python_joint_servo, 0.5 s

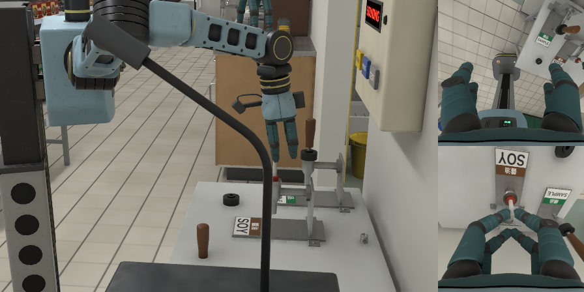R joints -4 116 -1 111 -71 67 125, 435 -414 176, 16 -1 -99, 26 97 3, 2, tips 19 -7 131, 19 11 132, -19 5 130, -19 -5 130. L joints 121 -18 -82 26 -74 115 -40, 482 -66 388, 0 0 -100, 0 -100 0, 112, tips 19 66 131, 19 -66 131, -19 -66 131, -19 66 131. Torso joints 671. Base. Camera 21 -1416 548, 25 92 -32, 96 -26 0
right.servo_j([-0.077, 2.033, -0.015, 1.940, -1.239, 1.177, 2.187])
right.gripper.move(0.002)
right.move_thumb(0.019, -0.007, 0.131)
right.move_index(0.019, 0.011, 0.132)
right.move_middle(-0.019, 0.005, 0.130)
right.move_ring(-0.019, -0.005, 0.130)
left.servo_j([2.114, -0.314, -1.431, 0.454, -1.292, 2.009, -0.703])
left.gripper.move(0.112)
left.move_thumb(0.019, 0.066, 0.131)
left.move_index(0.019, -0.066, 0.131)
left.move_middle(-0.019, -0.066, 0.131)
left.move_ring(-0.019, 0.066, 0.131)
torso.move(0.671)
base.move(0.000, 0.000, 0.000)

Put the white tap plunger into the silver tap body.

right.servo_j([-0.110, 2.037, -0.002, 1.938, -1.231, 1.184, 2.180])
right.gripper.move(0.040)
right.move_thumb(0.019, -0.032, 0.130)
right.move_index(0.019, 0.035, 0.130)
right.move_middle(-0.019, 0.030, 0.131)
right.move_ring(-0.019, -0.030, 0.131)
left.servo_j([2.115, -0.312, -1.430, 0.456, -1.291, 2.010, -0.702])
